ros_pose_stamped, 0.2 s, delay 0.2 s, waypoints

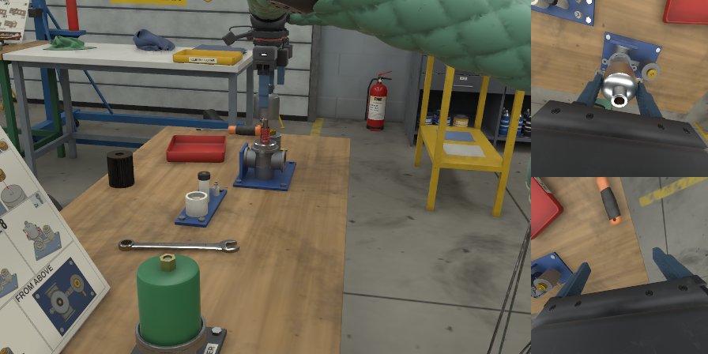R 821 -379 162, 0 0 -100, 0 -100 0, 110. L 743 -39 196, 0 1 -100, 14 -99 -1, 59. Camera 399 1098 467, 27 -89 -36, -95 -30 2
right_pose: {position: {x: 0.8211, y: -0.3792, z: 0.1617}, orientation: {x: -1.000, y: 0.000, z: 0.001, w: 0.000}}
right_gripper: {position: 0.1100}
left_pose: {position: {x: 0.7433, y: -0.0385, z: 0.1964}, orientation: {x: -0.998, y: -0.068, z: 0.001, w: 0.004}}
left_gripper: {position: 0.0586}

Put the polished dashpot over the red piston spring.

right_pose: {position: {x: 0.8214, y: -0.3790, z: 0.1617}, orientation: {x: -1.000, y: 0.001, z: 0.001, w: -0.001}}
left_pose: {position: {x: 0.7436, y: -0.0384, z: 0.1677}, orientation: {x: -0.998, y: -0.068, z: 0.001, w: -0.001}}
left_gripper: {position: 0.0489}
